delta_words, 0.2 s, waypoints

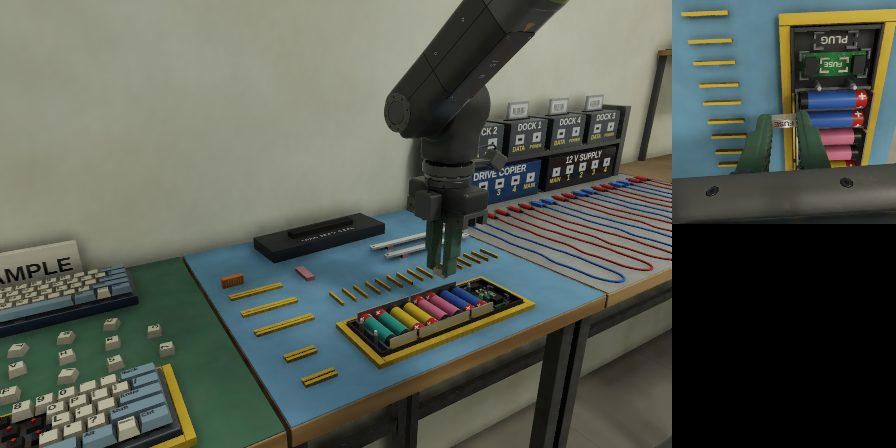R 150 284 613, 0 100 0, 54 0 -84, 21. Base. Camera 337, -1 34 94, 100 2 0

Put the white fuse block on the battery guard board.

R right 49 down 1 near 17 cw 3 close 6 B500500500
